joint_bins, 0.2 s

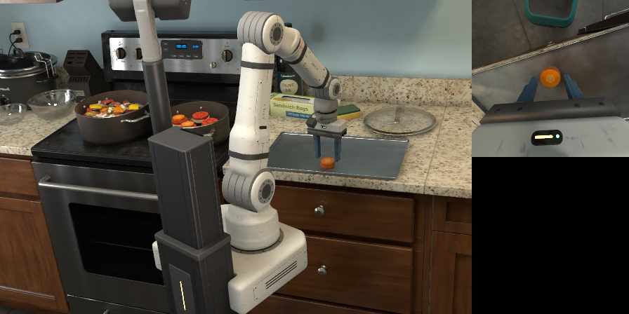R joints -5 10 126 1 44 -8, 445 33 40, -1 1 -100, -21 98 1, 55. Torso joints 461. Base. Camera -996 -1084 923, 62 66 -43, 69 -71 -10

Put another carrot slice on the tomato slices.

127 132 130 126 121 131 126 128 128 128 128
